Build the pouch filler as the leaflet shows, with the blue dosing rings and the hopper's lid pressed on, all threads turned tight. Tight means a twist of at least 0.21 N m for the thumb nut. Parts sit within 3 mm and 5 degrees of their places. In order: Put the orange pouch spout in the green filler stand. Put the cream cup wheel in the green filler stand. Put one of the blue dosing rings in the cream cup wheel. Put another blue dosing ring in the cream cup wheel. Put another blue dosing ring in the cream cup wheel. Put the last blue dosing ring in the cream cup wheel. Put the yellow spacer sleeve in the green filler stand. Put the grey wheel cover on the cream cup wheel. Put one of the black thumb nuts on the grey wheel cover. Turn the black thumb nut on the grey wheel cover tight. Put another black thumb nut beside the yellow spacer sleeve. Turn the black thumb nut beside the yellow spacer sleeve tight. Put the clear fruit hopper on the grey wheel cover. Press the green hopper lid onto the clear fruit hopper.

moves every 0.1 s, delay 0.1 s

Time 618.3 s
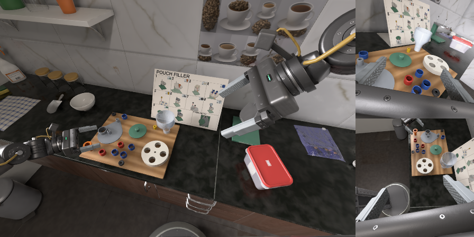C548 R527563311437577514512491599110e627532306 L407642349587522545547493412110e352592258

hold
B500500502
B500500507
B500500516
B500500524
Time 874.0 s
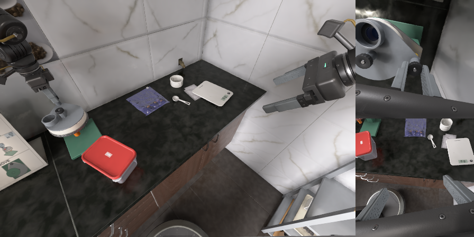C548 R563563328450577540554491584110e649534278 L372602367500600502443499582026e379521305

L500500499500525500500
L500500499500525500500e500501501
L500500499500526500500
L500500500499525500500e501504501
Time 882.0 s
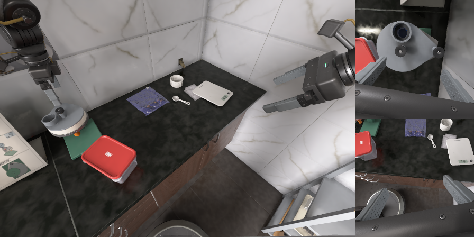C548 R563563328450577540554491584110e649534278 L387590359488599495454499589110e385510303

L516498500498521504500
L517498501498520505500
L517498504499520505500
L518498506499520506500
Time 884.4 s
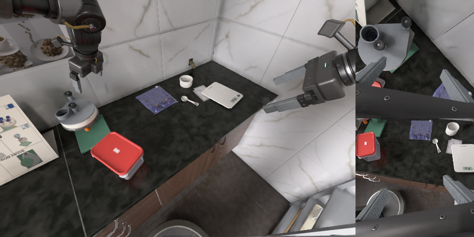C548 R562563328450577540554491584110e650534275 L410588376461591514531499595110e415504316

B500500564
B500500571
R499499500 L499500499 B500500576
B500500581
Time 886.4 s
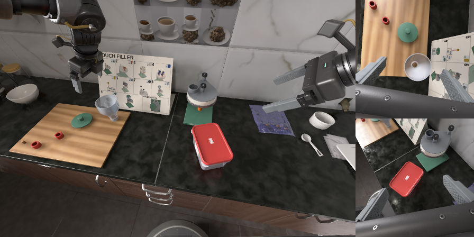C548 R562563328450577540554491584110e649534278 L411588377461591514531499595110e413504314

hold
hold
L500501500500502501500
L500502500501505501500
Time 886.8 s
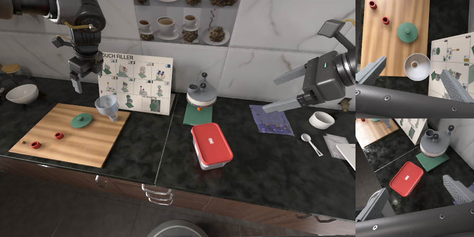C548 R563563328450577540554491584110e649534278 L411588377461591514531499595110e413504314

L500505501501509503500
L499507502502512504500
L500509502502515505500
L500509502503518505500
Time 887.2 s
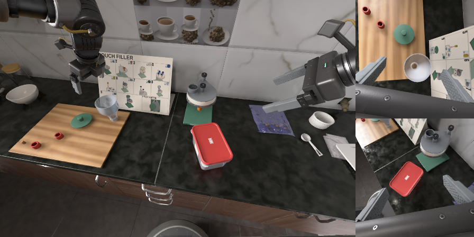C548 R563563328450577540554491584110e649534278 L410590377460589520543499590110e412504314

L500510503504519505500e482505497
L500510503504519505500e479508497
L500510503504518505500e478511498
L500510503504519505500e477512498
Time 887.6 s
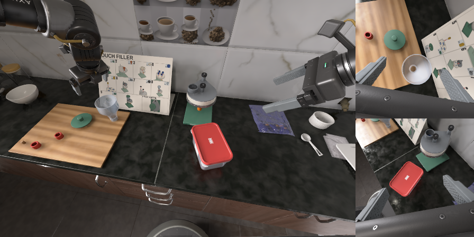C548 R563563328450577540554491584110e649534278 L411594378460585534564499577110e406506313

L501511503505519505500e474515497
L501511503506519504500e472517496
L502511502506519503500e470520495
L502510503506519503500e468521493
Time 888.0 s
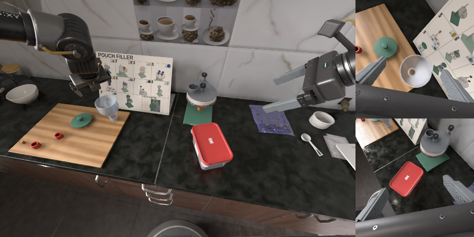C548 R563563328450577540554491584110e649534278 L411598379466580549581499559110e397511312

L501511502505519503500e467525492
L501510503506518503500e467525490
L502510503506518502500e468524488
L503510503507519502500e469520485
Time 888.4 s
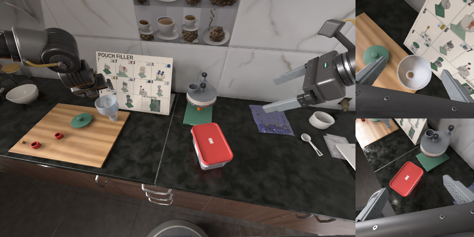C548 R563563328450577540554491584110e649534278 L412602381478574563594499534110e382522307

L503510502507519502500e468520482
L503510501506519501500e466526480
L503509501506517500500e466531479
L502509501505515500500e471528480
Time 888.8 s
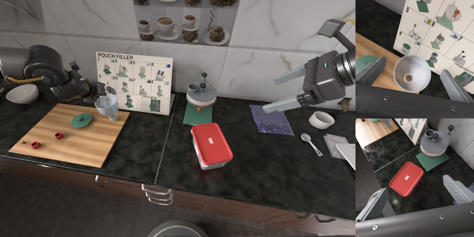C548 R563563328450577540554491584110e649534278 L413606381491569572599499513110e373528303

L502508501504511500500
L502507500503507500500
L502504500
hold
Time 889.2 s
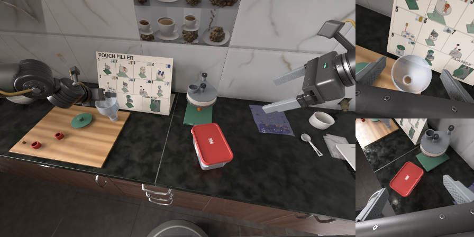C548 R563564328450577540554491584110e649534278 L414609382500565576600499500110e365536297

L500500500
hold
hold
hold
L500504503
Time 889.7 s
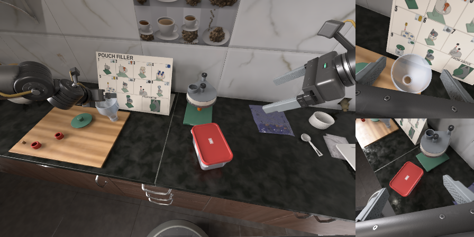C548 R563564328450577540554491584110e649534278 L414609382501565576600499500110e365537297

L500509505
L500518506
L500525505
L500529503
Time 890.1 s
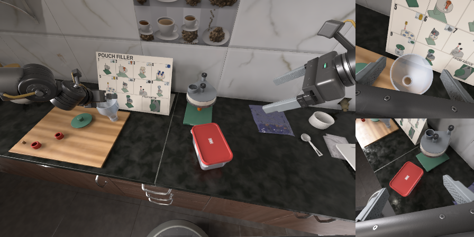C548 R563564328450577540554491584110e649534278 L413612383501565576600499500110e365539298

L500528502
L500521500
L500513499
L500505499
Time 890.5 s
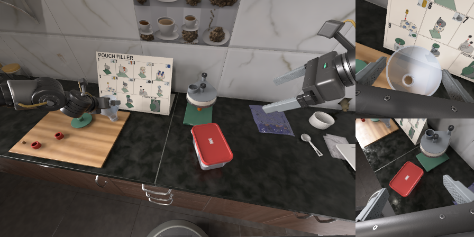C548 R563564328450577540554491584110e649534278 L414622384501566576600499500110e366546300

hold
L500500500
L500500500500500500460
L500500500500500500460
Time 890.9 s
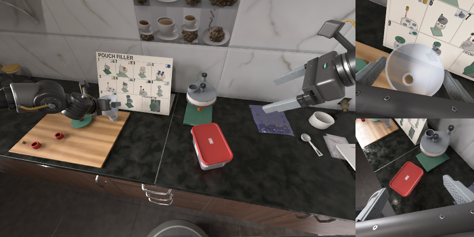C548 R563564328450577540554491584110e649534278 L414624384501565576600499500110e366547300

L500500500500500500460
L500500500500500500460
L500500500500500500490
L500500500500500500490
L500500500500500500490
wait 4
L500498500
L500495500
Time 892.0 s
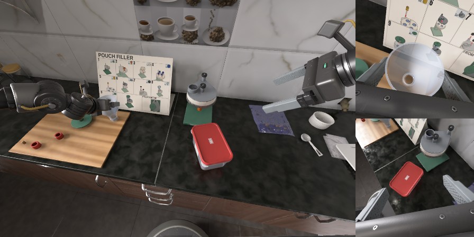C548 R563564328450577540554491584110e649534278 L414624384500565576600499500098e366546300

L500488500e501489500
L501482500e501487500
L506474500500501500500e503482501
L513467501500502500500
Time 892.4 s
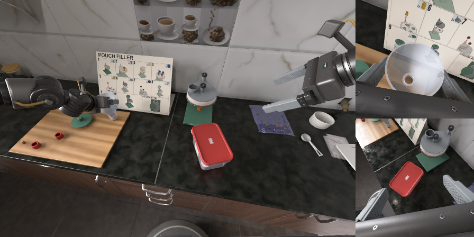C548 R563563328450577540554491584110e649534278 L414619384501565576600499500098e366543299

L526463502500504500500
L537462502500505500500
L547464503500507500500
L552466503500508500500
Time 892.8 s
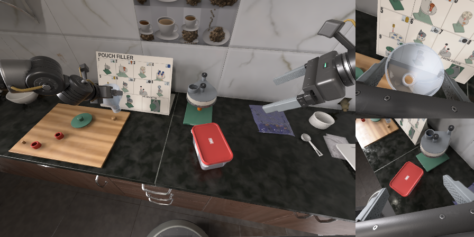C548 R563563328450577540554491584110e649534278 L424606385505565576600499495098e370535302

L555468503500509500500e531474518
L555469503500509500500
L555471503500509500500
L556472503500509500500
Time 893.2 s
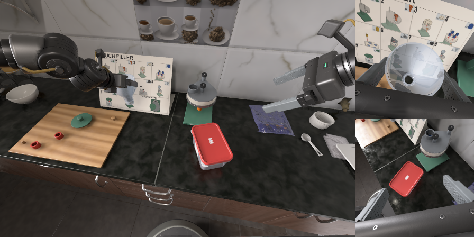C548 R563563328450577540554491584110e649534278 L445593386513565575599499483098e381526308

L557472503500509500500
L557473503500508499500e538480513
L557473503500508499500e539480511
L557474503500509500500
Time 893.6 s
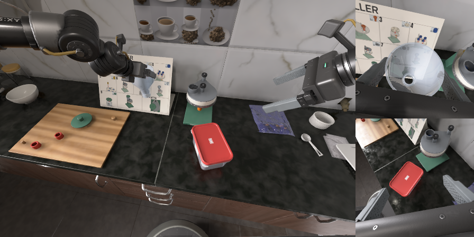C548 R563563328450577540554491584110e649534278 L466583387522565572596499472098e394519314

L558475503500509500500
L558476503501509500500
L558477503501508499500
L558479503501508499500e544489505
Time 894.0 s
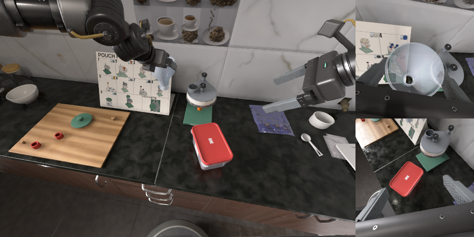C548 R563563328450577540554491584110e649534278 L488574389530565570592499461098e410513318

L557483502500507500500e545492505
L554489502500507500500e543497505
L547498502500506500500e536504506
L536506502500505499500e528507505
